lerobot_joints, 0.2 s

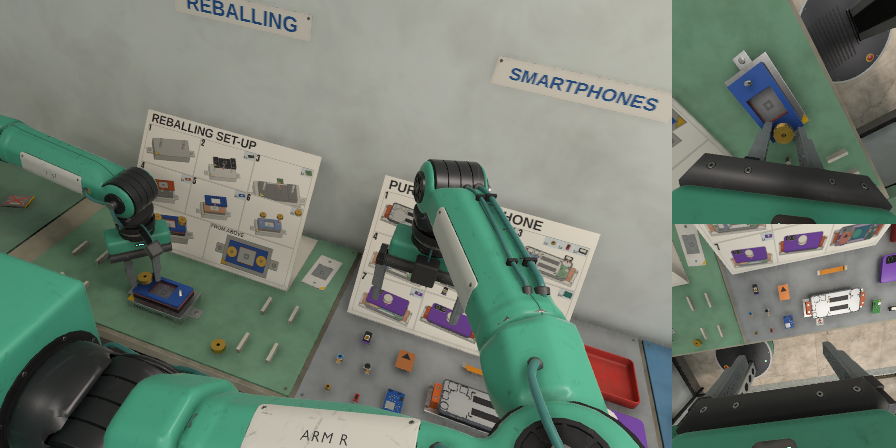R joints 9 114 0 115 115 -87 23, 417 -489 257, 0 0 -100, 0 -100 0, 110. L joints 90 26 -96 117 -93 85 -42, 450 37 58, 0 1 -100, -72 69 1, 35. Torso joints 605. Base. Camera -125 -486 793, 76 19 -61, 32 -94 11
{"right_j1.pos": 8.7, "right_j2.pos": 114.3, "right_j3.pos": -0.3, "right_j4.pos": 115.4, "right_j5.pos": 115.5, "right_j6.pos": -87.4, "right_j7.pos": 22.9, "right_grip.pos": 100, "left_j1.pos": 89.8, "left_j2.pos": 25.6, "left_j3.pos": -96.3, "left_j4.pos": 117.4, "left_j5.pos": -93.2, "left_j6.pos": 85.0, "left_j7.pos": -42.0, "left_grip.pos": 32, "t1.pos": 604.6, "forward.pos": 0.0, "left.pos": 0.0, "turn_left.pos": 0.0}

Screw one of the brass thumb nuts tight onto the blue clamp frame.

{"right_j1.pos": 8.6, "right_j2.pos": 114.3, "right_j3.pos": -0.3, "right_j4.pos": 115.4, "right_j5.pos": 115.4, "right_j6.pos": -87.4, "right_j7.pos": 22.9, "right_grip.pos": 100, "left_j1.pos": 88.7, "left_j2.pos": 26.0, "left_j3.pos": -95.3, "left_j4.pos": 117.6, "left_j5.pos": -94.0, "left_j6.pos": 85.4, "left_j7.pos": -12.6, "left_grip.pos": 32, "t1.pos": 604.7, "forward.pos": -0.1, "left.pos": 0.1, "turn_left.pos": 0.0}
